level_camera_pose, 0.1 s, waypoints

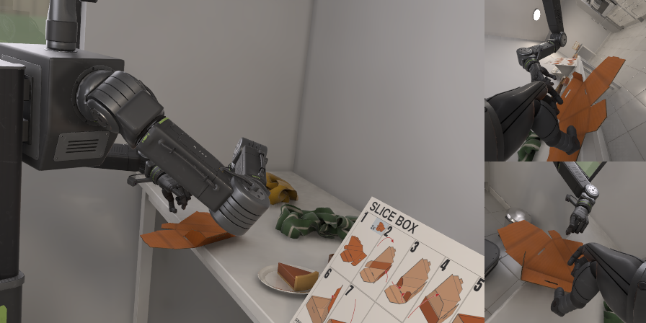R -3 523 1616, 2 100 -3, -49 3 87, 29, tips 13 10 91, 13 68 91, 5 37 62, -8 34 55, -18 33 50. L -113 569 1749, 45 85 -27, -44 47 77, 29, tips 13 -11 91, 13 -67 92, 5 -37 63, -8 -34 56, -17 -33 50. Base. Camera 1469, 2 23 97, 99 -10 0
R499631654502600497451503587029t500500500i500500500m500500500r500500500l500500500 L472642687545585473456547577029t500500500i500500500m500500500r500500500l500500500 B500500500

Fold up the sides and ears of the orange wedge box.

R499631654502600497451504587029t500501500 L470644688549581469462552576025t500497499i500503500l499500499
